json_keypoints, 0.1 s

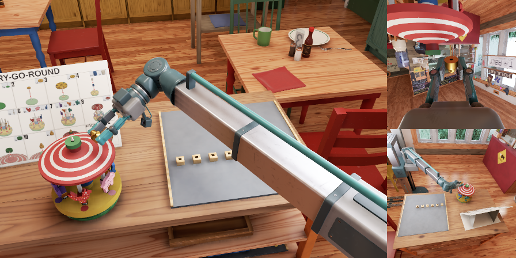R 655 -620 1097, 77 50 -40, -55 84 0, 26. Base. Camera 526 73 1649, -13 -77 -63, -98 18 -1
{"arm": {"points": [563.0, -680.4, 1145.0, 667.5, -639.3, 1096.9, 642.0, -600.5, 1097.1]}, "base": [0.0, 0.0, 0.000]}

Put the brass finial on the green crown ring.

{"arm": {"points": [615.2, -714.8, 1138.6, 714.7, -646.6, 1125.4, 689.6, -619.8, 1125.6]}, "base": [-0.2, 0.0, 0.000]}
